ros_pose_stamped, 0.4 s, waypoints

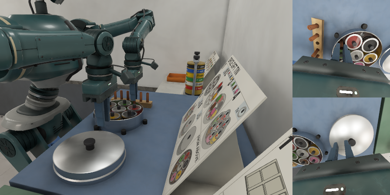R 347 -199 112, -1 0 -100, 1 -100 0, 20. L 346 74 78, 1 0 -100, -1 -100 0, 10. Base. Camera 587 -636 365, -24 90 -36, 97 26 0
right_pose: {position: {x: 0.3473, y: -0.1993, z: 0.1120}, orientation: {x: 1.000, y: 0.005, z: -0.006, w: 0.000}}
right_gripper: {position: 0.0203}
left_pose: {position: {x: 0.3457, y: 0.0743, z: 0.0784}, orientation: {x: -1.000, y: 0.006, z: -0.003, w: 0.001}}
left_gripper: {position: 0.0105}
base: {forward: 0.0000, left: 0.0000, turn_left: 0.000}

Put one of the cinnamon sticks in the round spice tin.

right_pose: {position: {x: 0.3472, y: -0.1992, z: 0.1114}, orientation: {x: 1.000, y: 0.005, z: -0.005, w: 0.000}}
left_pose: {position: {x: 0.3457, y: 0.0741, z: 0.0668}, orientation: {x: -1.000, y: 0.006, z: -0.004, w: 0.000}}
left_gripper: {position: 0.0000}
base: {forward: -0.0001, left: 0.0000, turn_left: 0.000}
